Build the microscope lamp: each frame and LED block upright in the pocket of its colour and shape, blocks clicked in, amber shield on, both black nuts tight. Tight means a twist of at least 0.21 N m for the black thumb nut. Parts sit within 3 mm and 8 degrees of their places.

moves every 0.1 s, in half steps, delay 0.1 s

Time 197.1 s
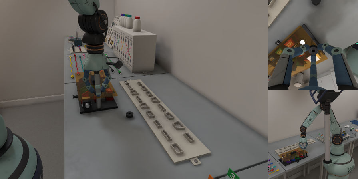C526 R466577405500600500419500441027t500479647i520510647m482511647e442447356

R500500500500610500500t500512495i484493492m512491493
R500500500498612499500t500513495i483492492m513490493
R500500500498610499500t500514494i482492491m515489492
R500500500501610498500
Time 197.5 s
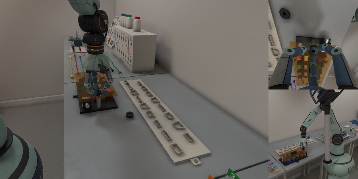C526 R466578405500600500400500510024t500481646i518510646m483511646e442448356

R500500500501610498500
R499500502500610500500
R499500502500612500500
R499500502500610500500
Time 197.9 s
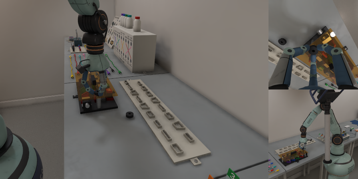C526 R466578405500600500449500586024t500481646i518510646m483510646e442448356

R499500502500610500500
R500500500500612500500
R500500500500610500500
R501500503501610498500
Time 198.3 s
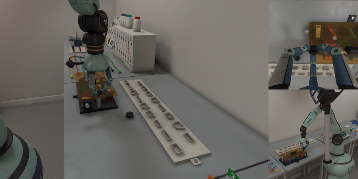C526 R466578405500600499529501596023t500481646i517510646m483510646e442448356

R501500503501610498500
R500500500500610500500
R502500501500612500500
R502500501501612498500
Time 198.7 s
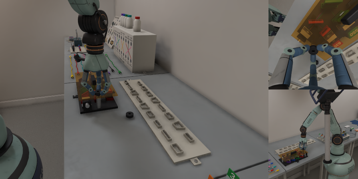C526 R466578405500600499585500553023t500481646i517510646m483510646e442448356

R500500500501610498500
R500500500500608500500
R502500501500612500500
R502500501501610498500
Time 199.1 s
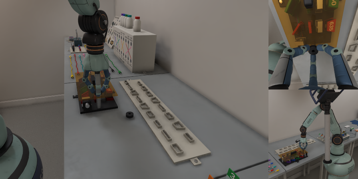C526 R466578405500600499593500462023t500481646i517510646m483510646e442448356

R500500500501610498500
R500500500500610500500
R500500500500610500500
R500500500500610500500
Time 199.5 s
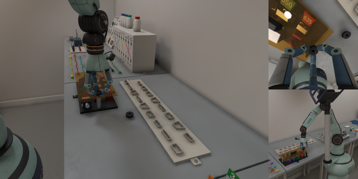C526 R466578405500600500535500406023t500481646i517510646m483510646e442448356

R500500500500604500500
R500500500498564499500
R500500500498522499500
Rt500512495i486493493m513491493
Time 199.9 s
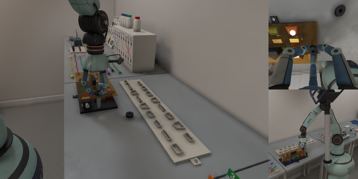C526 R466578405500600500477500403023t500481646i517510646m483510646e442448356

Rt500510496i489494495m511493495
Rt500507497i491496496m508494496
Rt500503499i497498499m503498499
R500500500500496500500t500499500i501500500m499500500
R500500500500488500500t500497500i502501500m498501500
R500500500500474500500t500496500i503502500m497502500
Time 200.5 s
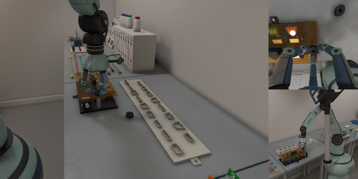C526 R466578405500600499476499403025t500480647i518510647m482510646e442448356

R500500500500438500500
R500500500500402500500t500498500
R500500500502386501500t500499500
R500500500502382501500t500499500
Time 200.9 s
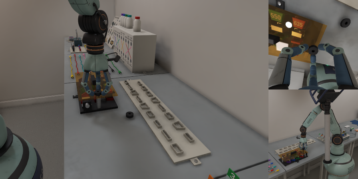C526 R466578405500600499522499402033t500476647i521512647m479512646e442448356

R500500500500382500500i501500500m499500500
R500500500500380500500
R500500500499382502500
R500500500499382502500
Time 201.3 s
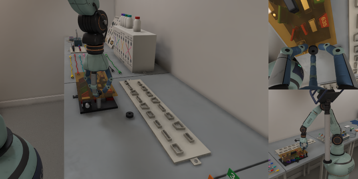C526 R466578405500600500590500456034t500475647i522512647m478512647e442448356

R500500500500382500500
R500500500500380500500
R500500500500382500500
R500500500500382500500
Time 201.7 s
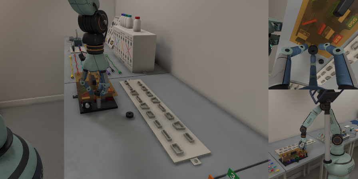C526 R466578405500600500591500542035t500475647i522512647m478512647e442448356

R500500500499382502500
R500500500499380502500
R500500500500382500500
R500500500500382500500
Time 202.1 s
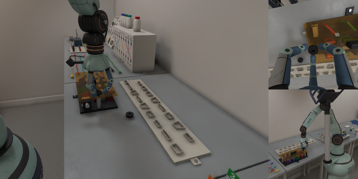C526 R466578405500600500524500597035t500475647i522512647m478512647e442448356

R500500500500382500500
R500500500500382500500
R500500500500382500500
R500500500499382502500
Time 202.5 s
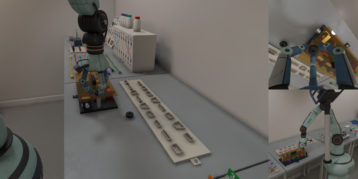C526 R466578405500600500439500579035t500475647i522512647m478512647e442448356

R500500500499380502500
R500500500500382500500
R500500500500382500500
R500500500500380500500
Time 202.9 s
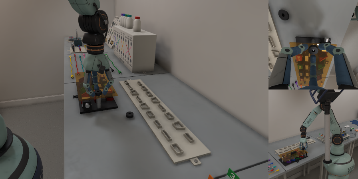C526 R466578405500600500400500503035t500475647i522512647m478512647e442448356

R500500500500382500500
R500500500500390500500
R500500500500432500500
R500500500500474500500
